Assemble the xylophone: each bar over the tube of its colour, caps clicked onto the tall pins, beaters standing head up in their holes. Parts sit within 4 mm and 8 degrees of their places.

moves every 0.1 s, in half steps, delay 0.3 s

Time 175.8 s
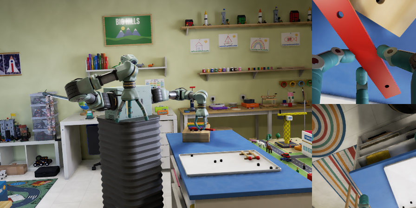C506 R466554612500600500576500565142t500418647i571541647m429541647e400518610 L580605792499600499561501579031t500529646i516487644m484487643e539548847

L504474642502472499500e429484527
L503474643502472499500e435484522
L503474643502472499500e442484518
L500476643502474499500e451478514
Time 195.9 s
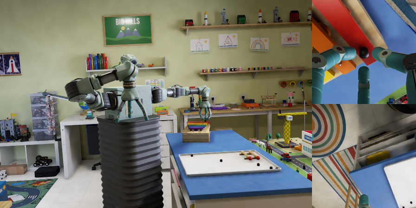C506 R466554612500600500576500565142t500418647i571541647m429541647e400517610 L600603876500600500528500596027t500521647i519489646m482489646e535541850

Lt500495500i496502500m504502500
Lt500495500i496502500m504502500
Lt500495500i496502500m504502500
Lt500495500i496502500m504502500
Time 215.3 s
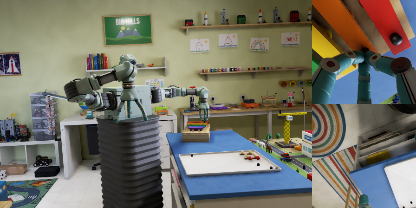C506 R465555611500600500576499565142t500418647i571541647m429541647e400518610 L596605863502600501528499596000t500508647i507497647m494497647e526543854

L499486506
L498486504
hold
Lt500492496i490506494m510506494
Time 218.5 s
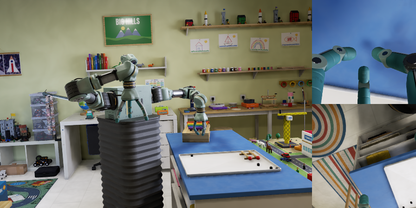C506 R466554612500600500576500565142t500418647i571541647m429541647e399517610 L572612756500600501568499573027t500521646i518489646m482489647e566542825

L441522371497520499500e572494335
L441522371498518501500e557500331
L442522372500516500500e545502324
L444524374500512500500
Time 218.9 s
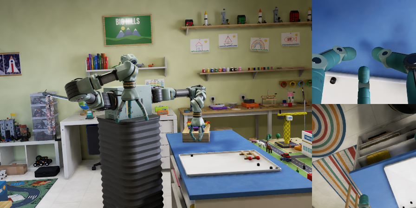C506 R466554612500600500576500565142t500418647i571541647m429541647e399517610 L563616734500600500576500565027t500521646i518489646m482489647e580540800

L447526379498510501500
L458530405
L470534438
L485526471
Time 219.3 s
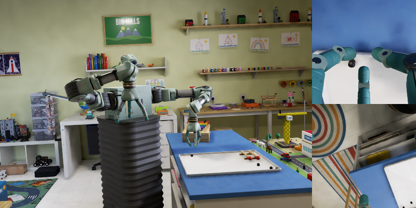C506 R466554611500600500576500565142t500418647i571541647m429541647e399517610 L553620713500600501581499558027t500521646i518489646m482489647e586542772

hold
L499502498499500498500
hold
hold
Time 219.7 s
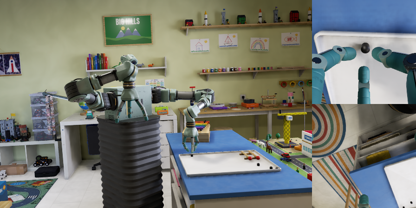C506 R466554611500600500576500565142t500418647i571541647m429541647e399517610 L550625705499600500582500557027t500521646i518489646m482489647e585545761

hold
hold
L499498503
L501498504
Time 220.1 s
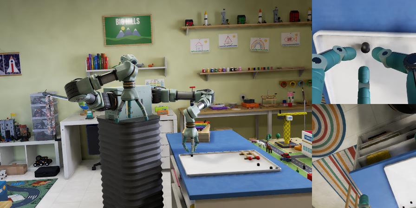C506 R466554611500600500576500565142t500418647i571541647m429541647e399517610 L550625704500600500582500557027t500521646i518489646m482489647e585545761

hold
hold
hold
L501514502
L501528502
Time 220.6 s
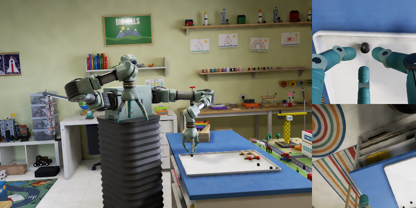C506 R466554611500600500576500565142t500418647i571541647m429541647e399517610 L550625705500600500582500557027t500521646i518489646m482489647e586545762

L501538502
L499534503
L498522501
hold
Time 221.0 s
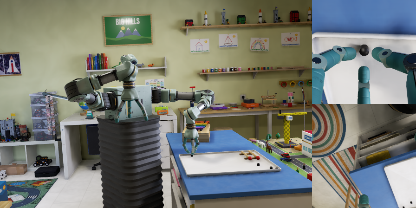C506 R466554611500600500576500565142t500418647i571541647m429541647e399517610 L550629705500600500582500557027t500521646i518489646m482489647e585548761

hold
Lt500497500i497502500m504502500
Lt500496500i496503500
Lm504503500
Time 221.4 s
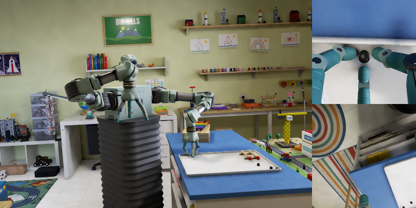C506 R466554611500600500576500565142t500418647i571541647m429541647e399517610 L550632705500600500582500557027t500521646i518489646m482489647e585550761

Lt500496500i496503500m504503500
Lt500496500i496502500m504503500
Lt500496500i496502500m504502500
Lt500501500i500500499m505502500
Li501500500m505502500
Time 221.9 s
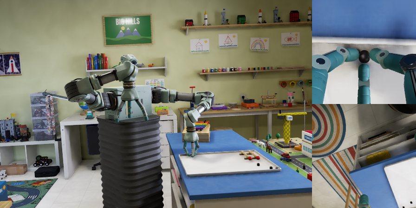C506 R466554611500600500576500565142t500418647i571541647m429541647e399517610 L550632705500600500582500557015t500516646i513492647m487493647e585550761

Lm503501500
Lt500495499i494504498m504502498
Lt500492498i491505496m506504496
Lt500494498i492504496m505503496
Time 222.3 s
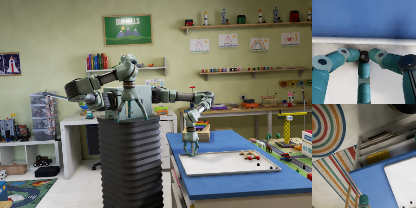C506 R466554611500600500576500565142t500418647i571541647m429541647e399517610 L550632704500600500582500557014t500517647i514492647m491494647e585550761

Li493504497
hold
Li494505497
hold
